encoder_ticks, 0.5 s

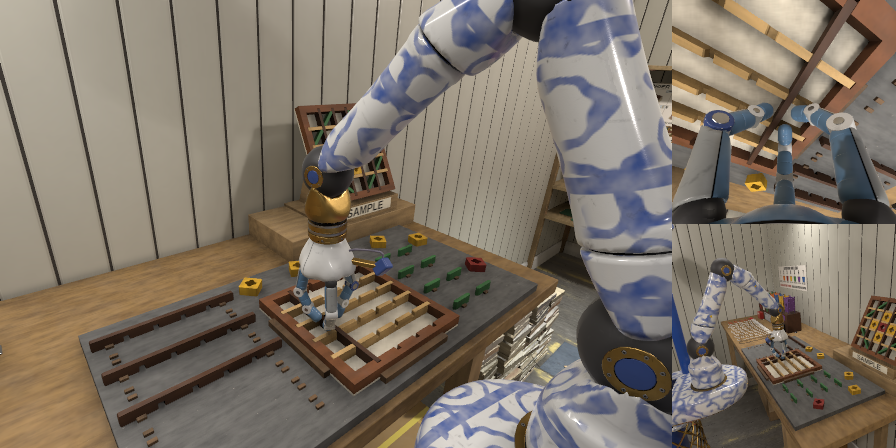R joints -13 20 9 118 -7 43 -73, 429 129 55, 0 -3 -100, -15 99 -3, 22, tips 0 -23 146, 14 9 146, -14 10 146. Torso joints 519. Base. Camera -33 403 452, 78 -48 -39, -51 -86 4
1903,2280,2147,3391,1970,2533,1219,22,0,-23,146,14,9,146,-14,10,146,519,0,0,2048

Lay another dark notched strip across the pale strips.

1890,2261,2146,3374,1979,2570,1262,25,0,-21,147,17,10,146,-17,11,146,519,0,0,2048
